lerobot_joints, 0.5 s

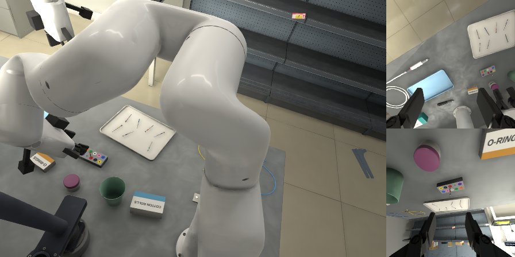R joints 98 10 -12 124 -34 66 -45, 204 71 132, 52 -28 -81, 50 87 2, 53. L joints 50 -21 -28 132 -7 65 -8, 423 193 255, 1 -7 -100, -57 -82 5, 89. Camera -187 -231 749, 67 0 -75, 19 -97 17
{"right_j1.pos": 97.5, "right_j2.pos": 10.3, "right_j3.pos": -12.1, "right_j4.pos": 124.4, "right_j5.pos": -33.8, "right_j6.pos": 65.7, "right_j7.pos": -44.8, "right_grip.pos": 60, "left_j1.pos": 49.6, "left_j2.pos": -20.8, "left_j3.pos": -27.5, "left_j4.pos": 131.6, "left_j5.pos": -6.6, "left_j6.pos": 64.8, "left_j7.pos": -8.4, "left_grip.pos": 100}

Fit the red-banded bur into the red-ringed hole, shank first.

{"right_j1.pos": 98.2, "right_j2.pos": 8.3, "right_j3.pos": -10.6, "right_j4.pos": 120.8, "right_j5.pos": -32.3, "right_j6.pos": 71.8, "right_j7.pos": -46.1, "right_grip.pos": 100, "left_j1.pos": 49.6, "left_j2.pos": -20.9, "left_j3.pos": -27.5, "left_j4.pos": 131.6, "left_j5.pos": -6.6, "left_j6.pos": 64.8, "left_j7.pos": -8.4, "left_grip.pos": 100}
